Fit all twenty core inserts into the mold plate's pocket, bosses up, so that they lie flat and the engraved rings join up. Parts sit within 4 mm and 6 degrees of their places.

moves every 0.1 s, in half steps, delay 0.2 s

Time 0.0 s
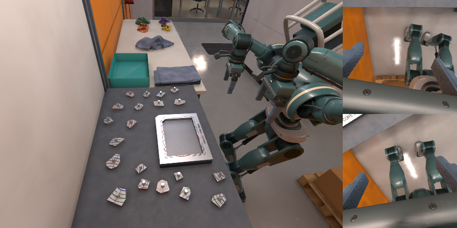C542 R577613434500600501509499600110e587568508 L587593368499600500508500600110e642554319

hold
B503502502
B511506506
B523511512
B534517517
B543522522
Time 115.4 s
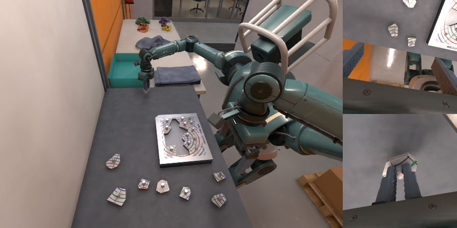C542 R470655483500600500544500590013e535594520 L545592321499600500486500599110e610554286

R556478416500454500500e496482494
R565492406500448500500e491488489
R567498400500446500500
R567498398500446498500
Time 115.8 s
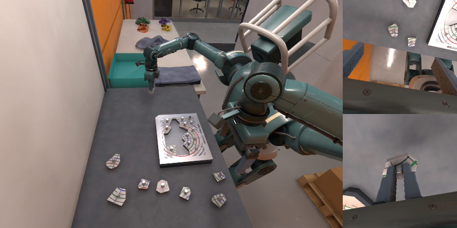C542 R480648468500600500516500599013e535590519 L545593321499600500486500599110e610554286

R569498397500444498500
R569500397500444500500
R567500398498444500500
R569500399498444500500e456488437
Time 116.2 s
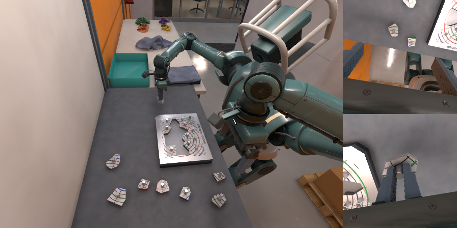C542 R495648446500600501474499597013e530588513 L545592321499600500486500599110e610554286

R567500398500444500500e455482427
R567498400500444500500
R565498404500448500500
R558498414500454500500
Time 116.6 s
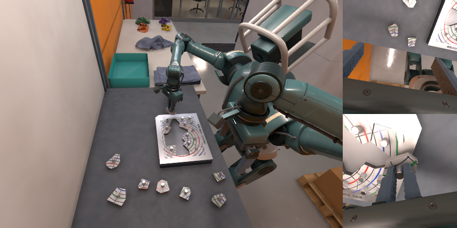C542 R510648423500600501436499577013e520586499 L545592321499600500486500599110e610554286

R547500429498462498500
R533510452498474498500
R518518471500484500500
R507526486
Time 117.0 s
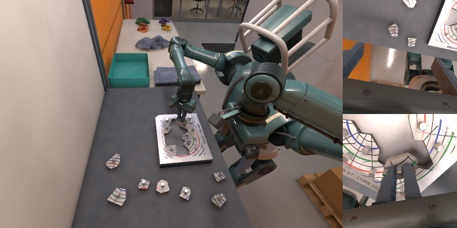C542 R522648405500600501414500552013e512585481 L545593321499600500486500599110e610554286

R502532496e496512494
R500530502e498510500
R500520502e498510502
R500510500e500502498
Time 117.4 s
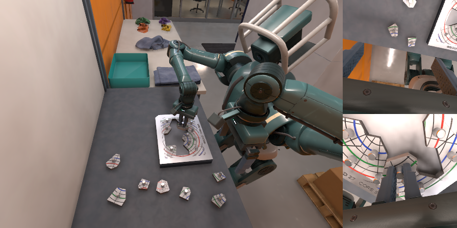C542 R523655403500600501412500547013e511588476 L545593321499600500486500599110e610554286

hold
hold
hold
R500500500
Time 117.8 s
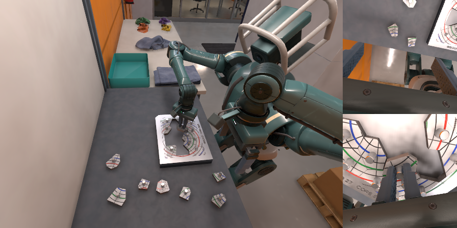C542 R523657403500600501412500547013e511589475 L545593321499600500486500599110e610554286

R498502500
R498506500
R500510500
R502514500
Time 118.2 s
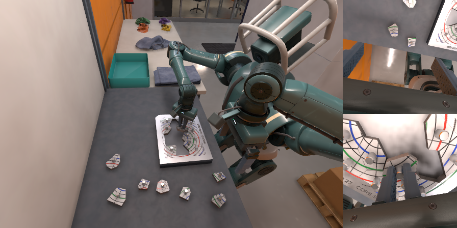C542 R523658403500600501412500547013e511589475 L545592321499600500486500599110e610554286

R504516500
R504514500
R502510500
R502506500
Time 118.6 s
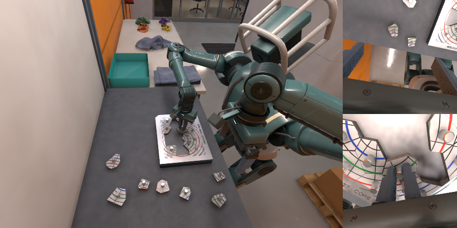C542 R524661403500600501412500547013e510591475 L545593321499600500486500599110e610554286

hold
hold
R500500500500500500513
hold
hold
